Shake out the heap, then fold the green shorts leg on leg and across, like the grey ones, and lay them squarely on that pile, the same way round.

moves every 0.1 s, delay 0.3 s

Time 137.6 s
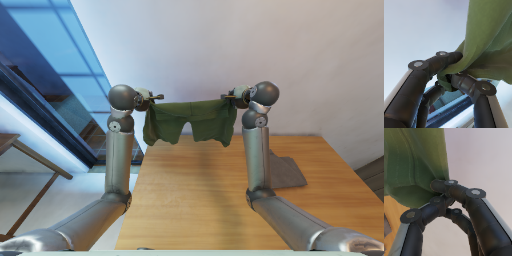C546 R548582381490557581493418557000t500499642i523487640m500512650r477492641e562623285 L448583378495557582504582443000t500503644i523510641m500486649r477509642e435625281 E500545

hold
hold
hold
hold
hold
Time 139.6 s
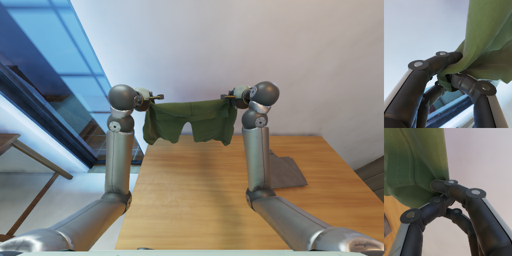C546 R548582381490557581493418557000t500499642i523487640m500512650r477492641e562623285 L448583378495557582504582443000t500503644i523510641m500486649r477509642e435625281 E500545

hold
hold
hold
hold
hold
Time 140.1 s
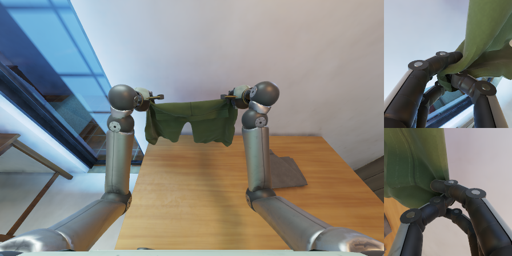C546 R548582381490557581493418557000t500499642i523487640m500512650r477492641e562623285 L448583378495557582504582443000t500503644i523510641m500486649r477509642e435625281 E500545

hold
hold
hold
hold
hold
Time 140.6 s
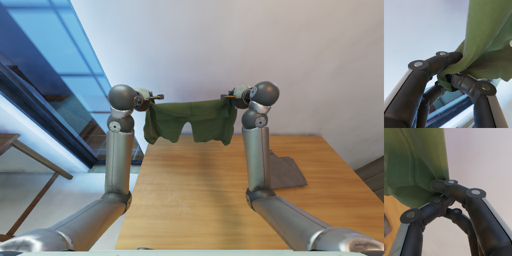C546 R548582381490557581493418557000t500499642i523487640m500512650r477492641e562623285 L448583378495557582504582443000t500503644i523510641m500486649r477509642e435625281 E500545

hold
hold
hold
hold
hold
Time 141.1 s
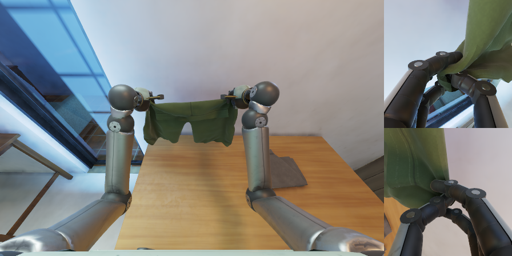C546 R548582381490557581493418557000t500499642i523487640m500512650r477492641e562623285 L448583378495557582504582443000t500503644i523510641m500486649r477509642e435625281 E500545

hold
hold
hold
hold
hold
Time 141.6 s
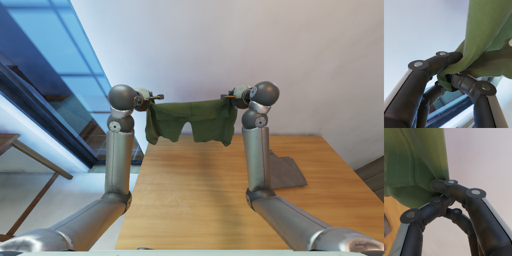C546 R548582381490557581493418557000t500499642i523487640m500512650r477492641e562623285 L448583378495557582504582443000t500503644i523510641m500486649r477509642e435625281 E500545

hold
hold
hold
hold
hold
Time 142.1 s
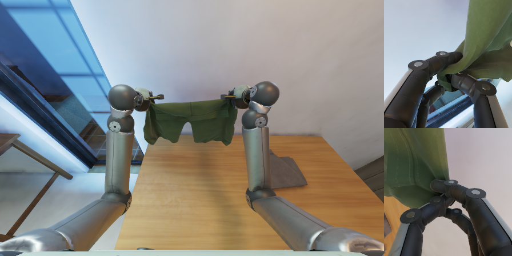C546 R548582381490557581493418557000t500499642i523487640m500512650r477492641e562623285 L448583378495557582504582443000t500503644i523510641m500486649r477509642e435625281 E500545

hold
hold
hold
hold
hold
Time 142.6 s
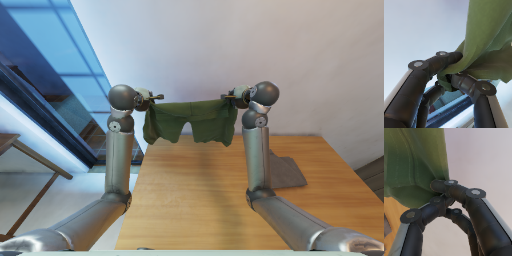C546 R548582381490557581493418557000t500499642i523487640m500512650r477492641e562623285 L448583378495557582504582443000t500503644i523510641m500486649r477509642e435625281 E500545

hold
hold
hold
hold
hold
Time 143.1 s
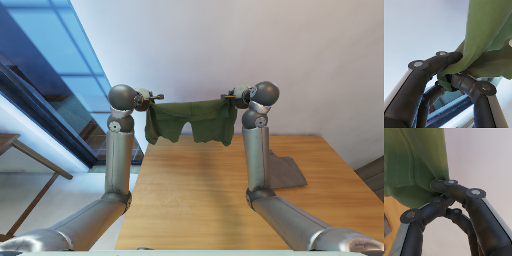C546 R548582381490557581493418557000t500499642i523487640m500512650r477492641e562623285 L448583378495557582504582443000t500503644i523510641m500486649r477509642e435625281 E500545

hold
hold
hold
hold
hold
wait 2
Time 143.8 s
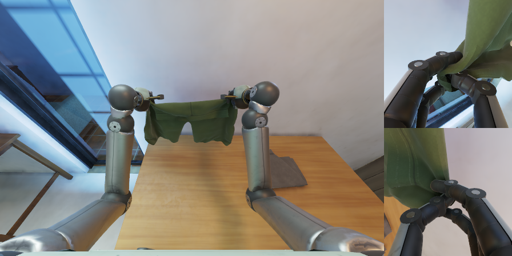C546 R548582381490557581493418557000t500499642i523487640m500512650r477492641e562623285 L448583378495557582504582443000t500503644i523510641m500486649r477509642e435625281 E500545

hold
hold
hold
hold
hold
hold
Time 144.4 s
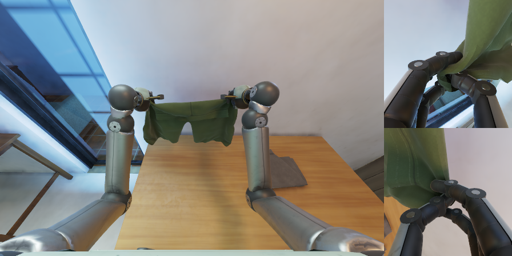C546 R548582381490557581493418557000t500499642i523487640m500512650r477492641e562623285 L448583378495557582504582443000t500503644i523510641m500486649r477509642e435625281 E500545

hold
hold
hold
hold
hold
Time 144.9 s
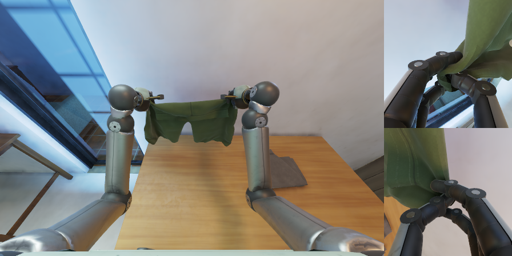C546 R548582381490557581493418557000t500499642i523487640m500512650r477492641e562623285 L448583378495557582504582443000t500503644i523510641m500486649r477509642e435625281 E500545

hold
hold
hold
hold
hold
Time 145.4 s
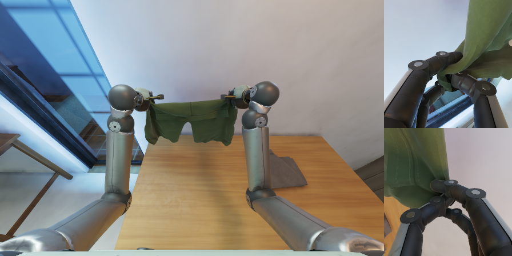C546 R548582381490557581493418557000t500499642i523487640m500512650r477492641e562623285 L448583378495557582504582443000t500503644i523510641m500486649r477509642e435625281 E500545

hold
hold
hold
hold
hold
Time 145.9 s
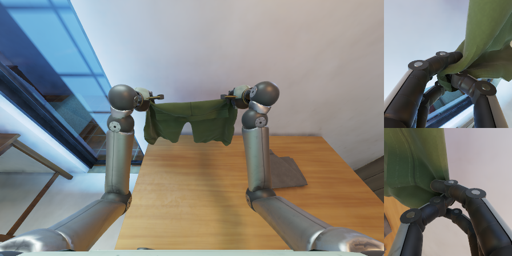C546 R548582381490557581493418557000t500499642i523487640m500512650r477492641e562623285 L448583378495557582504582443000t500503644i523510641m500486649r477509642e435625281 E500545

hold
hold
hold
hold
hold
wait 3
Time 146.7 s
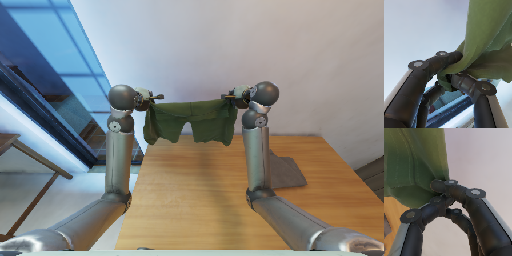C546 R548582381490557581493418557000t500499642i523487640m500512650r477492641e562623285 L448583378495557582504582443000t500503644i523510641m500486649r477509642e435625281 E500545

hold
hold
hold
hold
hold
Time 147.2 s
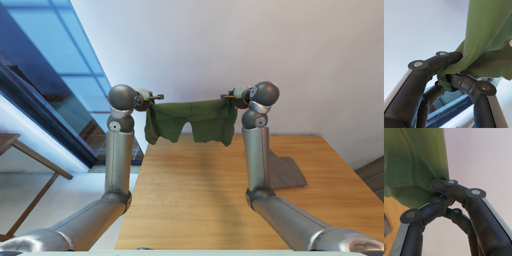C546 R548582381490557581493418557000t500499642i523487640m500512650r477492641e562623285 L448583378495557582504582443000t500503644i523510641m500486649r477509642e435625281 E500545

hold
Le511498504
Le517498504
Le518498504
Le517497505
hold
Re492500500 Le507497505
R500500498e485501499
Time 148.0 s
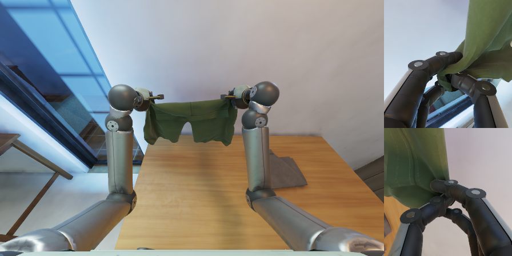C546 R548582381490557581493418557000t500499642i523487640m500512650r477492641e562623285 L448583378495557582504582443000t500503644i523510641m500486649r477509642e440625282 E500545

Re483501499
Re483500499
R500501498e483498500
Re483497501
R500501501e485497503 L500500502
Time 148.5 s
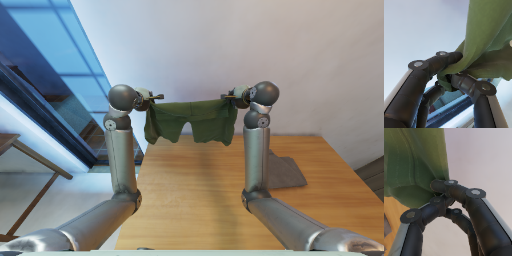C546 R548582381490557581493418557000t500499642i523487640m500512650r477492641e557624284 L448582378495557582504582443000t500503644i523510641m500486649r477509642e444625282 E500545

R500507516501499500500e491495506 L499505518501503500500
R500513532502499500500e497493509 L498511534502506500500
R500516537502499501500e499493509 L499515538503507500500
R500517533503498501500 L499515534503507500500
R501517526503498500500 L499515527503507500500
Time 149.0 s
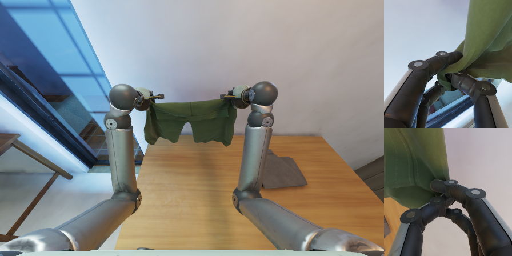C545 R548583385490557582493418557000t500499642i523487640m500512650r477492641e549623284 L448583381496557582503582443000t500503644i523510641m500486649r477509642e444624283 E500545

R501517519503498500500 L499515520504507500500
R501518514503499500500 L499517515504507500500
R501520511503499500500 L499518513503507500500e504499501
R501521508503498500500e500503496 L499519509503507500500
R501522504503498500500e499504494 L499520505503506500500
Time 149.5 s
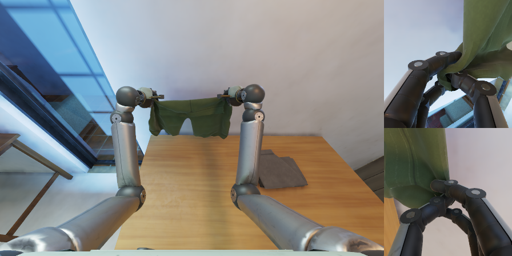C546 R547592401487554583492416553000t500499642i523487640m500512650r477492641e548621285 L448593398507553584497585447000t500503644i523510642m500486649r477509642e448623284 E500545

R501523497500499500500e500506492 L499521498500504501500i500503498
R501522490498500500500e501506491 L499520491498502501500
R501524481496500499500 L500523482496501501500
R502526473496500499500 L501524475496501501500
R502527466495500499500 L500525468496501501500
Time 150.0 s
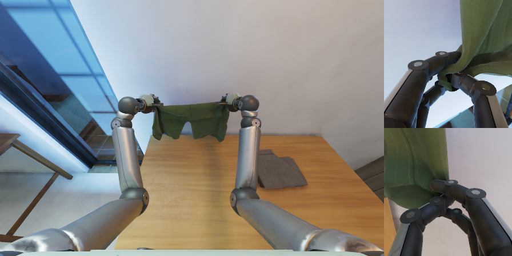C546 R547604405484551584490414550000t500499642i523487640m500513650r477492641e547624281 L447604402516551585491586450000t500503643i523510642m500486649r477509642e451625281 E500545

R502528461495500499500e499515471 L500527462496500501500e510512475
R502529456495500499500e505516467 L500528457495500501500e503513472
R502530453495500499500e505515463 L501528455495500501500e498512472
R502529453495500499500e501512462 L501528455496500501500e495511471
R501530453495500499500e498510461 L500529455496501501500e500510470
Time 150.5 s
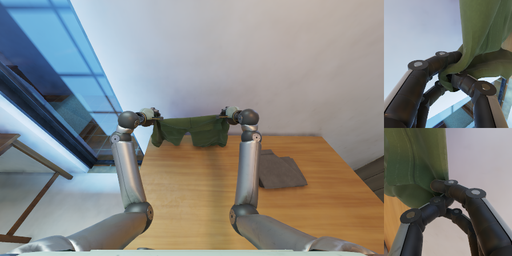C546 R547616394485557580489418556000t500499642i523487640m500513650r477492641e546631269 L448616390516557581489582444000t500503643i523510642m500486650r477509642e456631269 E500545

R501529455495500499500e496508462 L500529457495501501500e506507471
R501528458495500499500e500505465 L501528460495500501500e500506471
R502528461494500499500e500503468 L502528463494500501500e500504473
R501528462493500499500 L502528465493500502500
R501527463493500499500 L502528465493500502500
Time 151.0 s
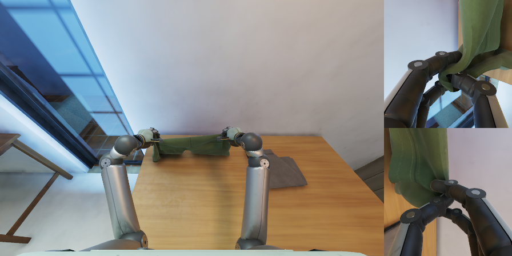C545 R548633367486565575488424564000t500499642i523487640m500513650r477492641e548638247 L448633364515564575488577437000t500503643i523510642m500486650r477509642e454638250 E500545

R501526463493500498500 L501527465493501501500
R501527462493500498500 L502527464493501501500
R502527463493500499500 L503528465493500502500
R501526463493501499500 L502528465493500502500
R500526462492501498500 L501528464493500501500
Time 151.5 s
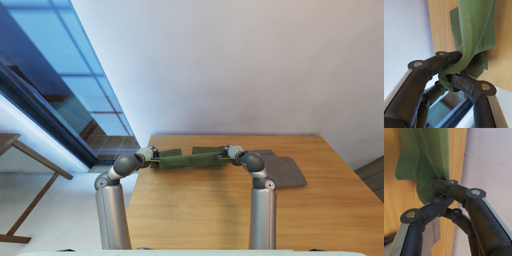C545 R549646350487572568487431571000t500499642i523487640m500513650r477492641e548639228 L449646346513572568486569429000t500503643i523509642m500486649r477509642e455639233 E500545

R501526462493500498500 L502527464494500501500
R501527463493500499500 L502527464494501502500
R501526462493500499500 L501527464493501502500
R501524465493500499500 L501525466494500501500
R501516478 L502516479496500501500
